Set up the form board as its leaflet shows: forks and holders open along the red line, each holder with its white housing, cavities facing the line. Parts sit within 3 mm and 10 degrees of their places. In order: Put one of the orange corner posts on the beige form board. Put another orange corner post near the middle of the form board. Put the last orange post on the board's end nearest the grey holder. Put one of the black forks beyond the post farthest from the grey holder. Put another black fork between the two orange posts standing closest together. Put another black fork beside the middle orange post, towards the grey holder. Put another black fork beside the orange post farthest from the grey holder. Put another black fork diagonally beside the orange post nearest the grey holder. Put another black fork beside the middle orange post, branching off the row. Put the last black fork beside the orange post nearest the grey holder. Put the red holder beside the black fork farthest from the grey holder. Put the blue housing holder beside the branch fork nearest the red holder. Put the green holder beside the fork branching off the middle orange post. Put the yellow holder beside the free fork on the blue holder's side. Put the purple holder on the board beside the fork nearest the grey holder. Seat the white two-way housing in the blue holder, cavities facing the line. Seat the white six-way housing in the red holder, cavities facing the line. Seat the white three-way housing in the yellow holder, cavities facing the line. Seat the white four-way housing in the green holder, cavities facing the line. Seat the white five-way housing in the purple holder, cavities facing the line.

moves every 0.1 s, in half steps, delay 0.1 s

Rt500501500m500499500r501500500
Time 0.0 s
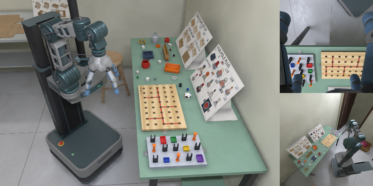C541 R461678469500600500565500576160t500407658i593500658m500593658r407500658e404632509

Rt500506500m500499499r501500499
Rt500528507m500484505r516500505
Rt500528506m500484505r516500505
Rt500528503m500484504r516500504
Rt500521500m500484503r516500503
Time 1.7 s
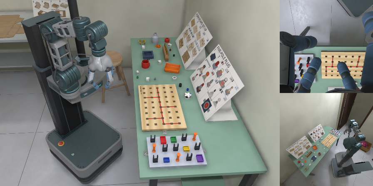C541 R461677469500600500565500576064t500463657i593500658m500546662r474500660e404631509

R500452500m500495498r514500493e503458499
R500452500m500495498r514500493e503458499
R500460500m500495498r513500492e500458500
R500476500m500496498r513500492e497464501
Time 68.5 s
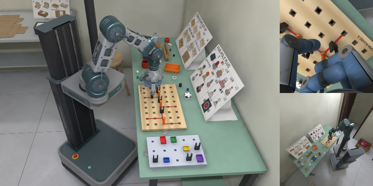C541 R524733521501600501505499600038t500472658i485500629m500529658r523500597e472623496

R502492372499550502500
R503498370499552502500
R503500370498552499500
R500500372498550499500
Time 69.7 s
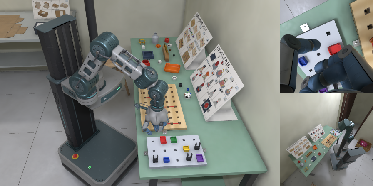C541 R525731439500600500592500539038t500472658i485500629m500529658r523500597e469629466

R504536400498540499500
R502548425498530499500
R501550458498516499500
R503544484
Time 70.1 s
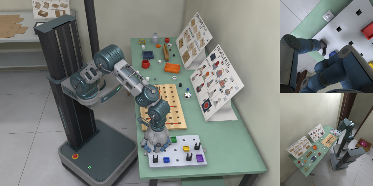C541 R525738417500600500599500510038t500472658i485500629m500529658r523500597e475637454

R503526499
hold
hold
R499500502
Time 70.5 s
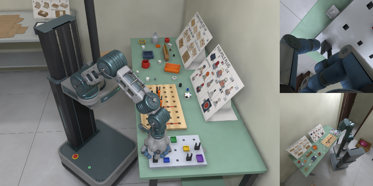C541 R525744415500600500600500508038t500472658i485500629m500529658r523500597e477639452

hold
Rt500508500m500493500
hold
Rt500507500m500493500
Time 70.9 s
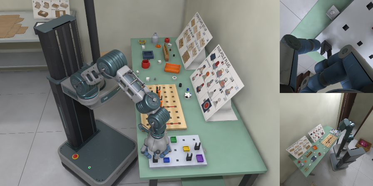C541 R525744415500600500600500508035t500473658i485500629m500527658r523500597e477639452

hold
hold
Rm500498500
Rt500501499m500497499
Rm500496499
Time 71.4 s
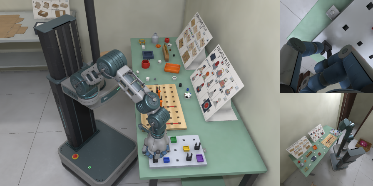C541 R525744415500600500600500508023t500480658i485500629m500521658r523500597e477639452

Rm500496498
Rt500502499m500496498
hold
Rt500503499m500497498
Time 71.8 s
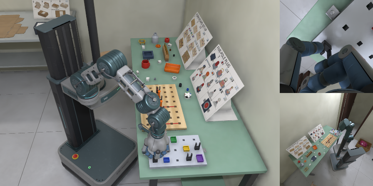C541 R525744415500600500600500508021t500479657i485500629m500520657r523500597e477639452

hold
R500496500
R500478500
R501458504
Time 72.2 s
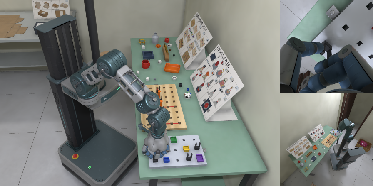C541 R525743415500600500600500508021t500480657i485500629m500520657r523500597e477639452

R500452525500488500500
R501458555500470500500
R503470587500446500500
R503480613500428500500
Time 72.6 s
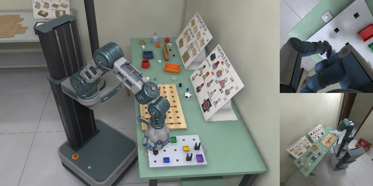C541 R525734423501600499597499523021t500480657i485500629m500520657r523500597e473634457

R504490623502418501500
R503496625501416503500
R503500625501416503500
R502500627502416501500
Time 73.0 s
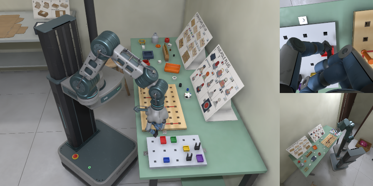C541 R526732449500600499567500574021t500480657i485500629m500520657r523500597e469627469

R503504625502416501500
R504508621502418501500e499498540
R503514606502430501500
R501520587500444500500
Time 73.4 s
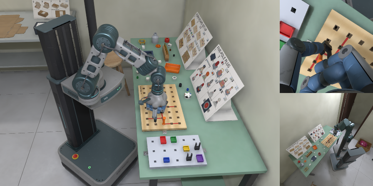C541 R527734475500600500513500599021t500480657i485500629m500520657r523500597e468625479

R502528558500466500500
R501532530
R499522510
R499508502
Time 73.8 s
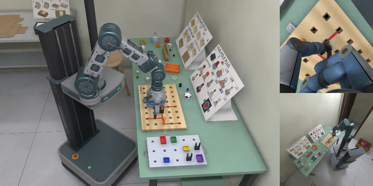C541 R527739486500600500492500600021t500480657i485500629m500520657r523500597e472626483

hold
hold
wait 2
R501500498500498500500
hold
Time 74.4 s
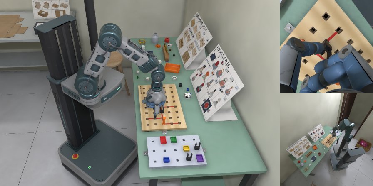C541 R527740486500600500492500600021t500480657i485500629m500520657r523500597e473626483

R503502499
R502506501
R500508500
R500508500
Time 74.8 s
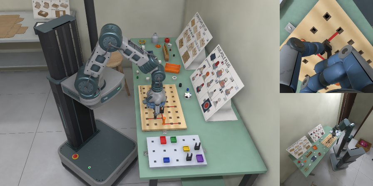C541 R527740485500600500491500600021t500480657i485500629m500520657r523500597e473627483

R500506500
hold
hold
hold
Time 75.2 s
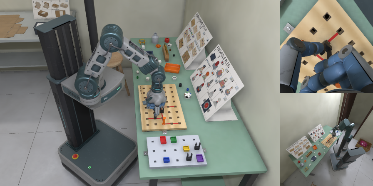C541 R527742486500600500491500600021t500480657i485500629m500520657r523500597e474627483

R500504500
R500510500
R500514500
R497512501
R497508501
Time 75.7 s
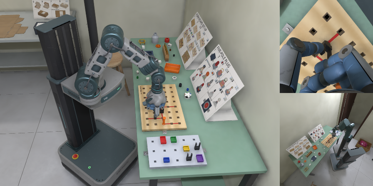C541 R527743486500600500491500600021t500480657i485500629m500520657r523500597e475628483

R500502500
hold
hold
hold
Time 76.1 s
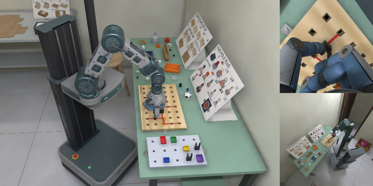C541 R527744486500600500491500600021t500480657i485500629m500520657r523500597e476628483

Rt500489499m500506499
Rt500491497
Rt500491497m500506499
Rt500496501m500507501
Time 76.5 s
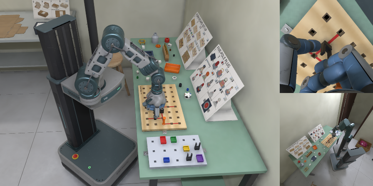C541 R527744486500600500491500600033t500472655i485500629m500524656r523500597e476628483

Rt500500502m500504501
Rt500502503
Rm500500501
hold
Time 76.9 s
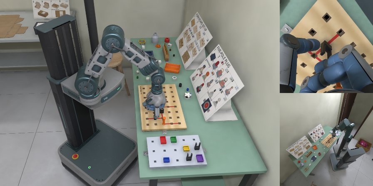C541 R527744486500600500491500600039t500471657i485500629m500529657r523500597e476628483

hold
hold
R504478495500502500500
R513456487500508500500
R537452464500530500500
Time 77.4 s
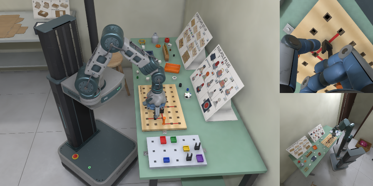C541 R528741485500600500493500600038t500472658i485500629m500529657r523500597e475628483

R560462440500552500500
R578476425500568500500
R585486416500576500500
R587494415500578500500
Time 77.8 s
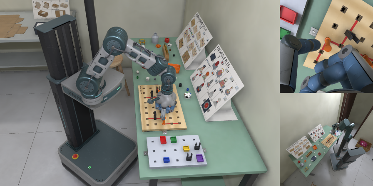C541 R541734472500600500532500595038t500472658i485500629m500529657r523500597e479628479

R588500413500578500500
R588502413498578499500
R588502413498578499500e568558466
R587508415499578497500
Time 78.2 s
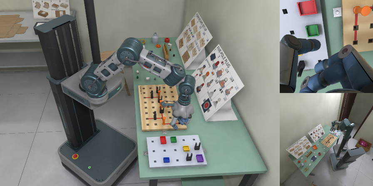C541 R559734453499600500579500561038t500472658i485500629m500529657r523500597e494637472

R582516418499574497500
R571526431499562497500
R556536447498548499500
R532540466498528499500
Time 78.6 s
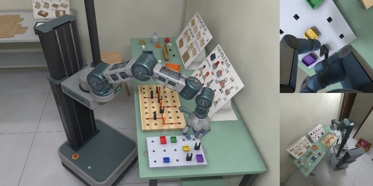C541 R575738437500600501599500515038t500472658i485500629m500529657r523500597e510652465

R517540487
R505524497
hold
hold
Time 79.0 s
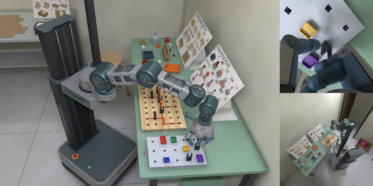C541 R578744434500600500600500507038t500472658i485500629m500529657r523500597e516660464

hold
Rt500510500m500494500
hold
hold
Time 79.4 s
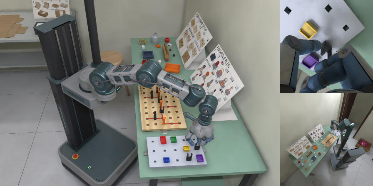C541 R578744434500600500600500508030t500477658i485500629m500526658r523500597e515660464

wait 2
Rt500501500m500499500
Rt500502499m500498500
Rm500497500
Rt500503498m500496499
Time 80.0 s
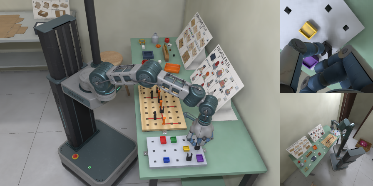C541 R578744434500600500600500508022t500482658i485500629m500523658r523500597e515660464

hold
Rm500496498
Rt500502500m500495498
Rt500501500m500495497
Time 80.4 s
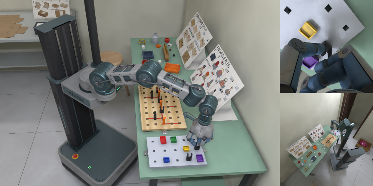C541 R578744434500600500600500508021t500482657i485500629m500522658r523500597e515660464

R500488500
R500466500
R496454513501494498500
R486456535500484500500
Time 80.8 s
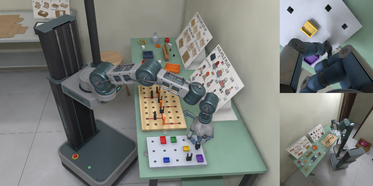C541 R578740434500600500600500508021t500481658i485500629m500521657r523500597e515658464

R473464563500468500500
R464474589500448500500
R455484605500434500500
R452492613499430502500
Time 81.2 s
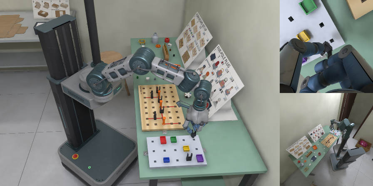C541 R572733449501600499593499537021t500481658i485500629m500521657r523500597e508647469

R454498615501428503500e454462544
R454500615501428503500e455470542
R452500615502428501500
R452500615502430501500
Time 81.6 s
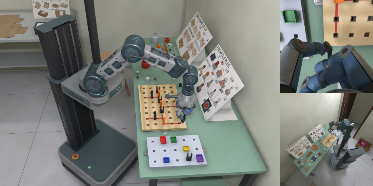C541 R562732473501600499562500579021t500481658i485500629m500521657r523500597e498637479

R454502613501430503500
R455506611501430503500
R458510602501436503500
R463518587500448500500
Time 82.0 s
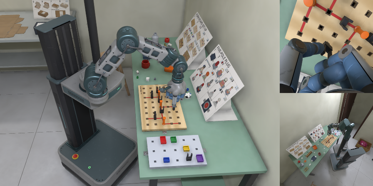C541 R552733498501600500514500599021t500481658i485500629m500521657r523500597e491632489

R473524563500464500500
R486532537502482501500
R494528517
R498514506
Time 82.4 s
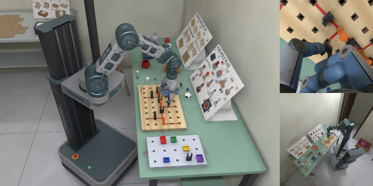C541 R548739509500600500492500600021t500481658i485500629m500521657r523500597e490631495

hold
hold
hold
R499500496
R500500494
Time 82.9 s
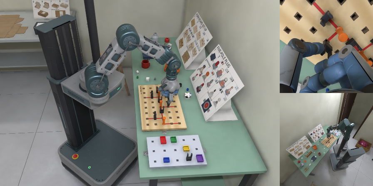C541 R548740510501600501492499600021t500481658i485500629m500521657r523500597e491632495

R500502494
R501506498
R500508500
R500508500
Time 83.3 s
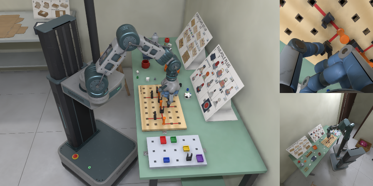C541 R548741509501600501492499600021t500481658i485500629m500521657r523500597e491632495

R500506500
hold
hold
hold
R500504500
